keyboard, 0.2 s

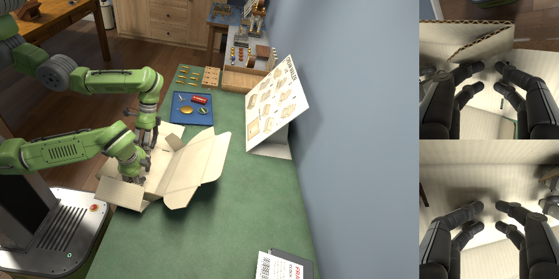R -164 654 469, 7 95 30, 22 -31 93, 16, tips 19 -15 146, 18 17 146, -18 17 147, -18 -16 146. L -167 650 589, -6 96 -28, 22 29 93, 14, tips 18 15 147, 18 -15 146, -18 -15 147, -18 15 146. Base. Camera 1495, 8 70 71, 99 -12 0

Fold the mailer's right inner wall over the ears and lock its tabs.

R> z18 thumb 0 -2 0 ring 0 -2 0 L> a2 s1 i2
